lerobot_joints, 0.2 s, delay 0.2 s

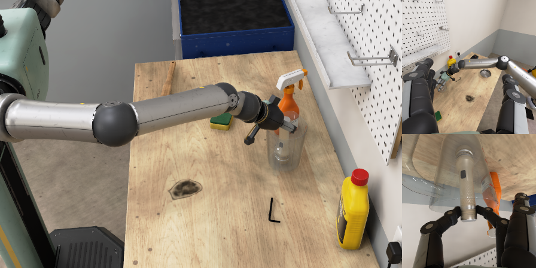R joints 102 27 -115 66 -28 12 13, 824 -110 152, 56 45 -69, -62 79 1, 21, tips 0 -22 144, 23 89 140, 0 17 146, -23 89 140. L joints 122 47 -55 121 -61 9 -135, 437 -6 596, 52 -80 -29, -84 -54 -3, 126, tips 0 76 145, 23 -74 147, 0 -74 147, -23 -74 147. Torso joints 751. Camera 562 -1205 1113, 1 75 -67, 100 -6 -5
{"right_j1.pos": 101.9, "right_j2.pos": 27.3, "right_j3.pos": -115.0, "right_j4.pos": 65.9, "right_j5.pos": -28.3, "right_j6.pos": 12.1, "right_j7.pos": 13.3, "right_grip.pos": 17, "right_thumb_x.pos": 0.0, "right_thumb_y.pos": -21.5, "right_thumb_z.pos": 144.2, "right_index_x.pos": 23.0, "right_index_y.pos": 88.9, "right_index_z.pos": 140.1, "right_middle_x.pos": 0.0, "right_middle_y.pos": 17.2, "right_middle_z.pos": 146.2, "right_ring_x.pos": -23.0, "right_ring_y.pos": 88.9, "right_ring_z.pos": 140.1, "left_j1.pos": 122.1, "left_j2.pos": 46.8, "left_j3.pos": -55.2, "left_j4.pos": 121.5, "left_j5.pos": -60.9, "left_j6.pos": 9.4, "left_j7.pos": -135.5, "left_grip.pos": 100, "left_thumb_x.pos": 0.0, "left_thumb_y.pos": 75.8, "left_thumb_z.pos": 144.9, "left_index_x.pos": 23.0, "left_index_y.pos": -74.1, "left_index_z.pos": 146.5, "left_middle_x.pos": 0.0, "left_middle_y.pos": -74.1, "left_middle_z.pos": 146.5, "left_ring_x.pos": -23.0, "left_ring_y.pos": -74.1, "left_ring_z.pos": 146.5, "t1.pos": 750.8}

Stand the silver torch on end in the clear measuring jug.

{"right_j1.pos": 101.4, "right_j2.pos": 27.2, "right_j3.pos": -115.1, "right_j4.pos": 65.5, "right_j5.pos": -28.2, "right_j6.pos": 12.2, "right_j7.pos": 13.1, "right_grip.pos": 5, "right_thumb_x.pos": 0.0, "right_thumb_y.pos": -4.3, "right_thumb_z.pos": 137.6, "right_index_x.pos": 23.0, "right_index_y.pos": 89.1, "right_index_z.pos": 140.3, "right_middle_x.pos": 0.0, "right_middle_y.pos": -8.6, "right_middle_z.pos": 134.3, "right_ring_x.pos": -23.0, "right_ring_y.pos": 89.1, "right_ring_z.pos": 140.3, "left_j1.pos": 122.0, "left_j2.pos": 46.8, "left_j3.pos": -55.3, "left_j4.pos": 121.3, "left_j5.pos": -60.8, "left_j6.pos": 9.4, "left_j7.pos": -135.7, "left_grip.pos": 100, "left_thumb_x.pos": 0.0, "left_thumb_y.pos": 75.8, "left_thumb_z.pos": 144.9, "left_index_x.pos": 23.0, "left_index_y.pos": -74.1, "left_index_z.pos": 146.5, "left_middle_x.pos": 0.0, "left_middle_y.pos": -74.1, "left_middle_z.pos": 146.5, "left_ring_x.pos": -23.0, "left_ring_y.pos": -74.1, "left_ring_z.pos": 146.5, "t1.pos": 750.6}
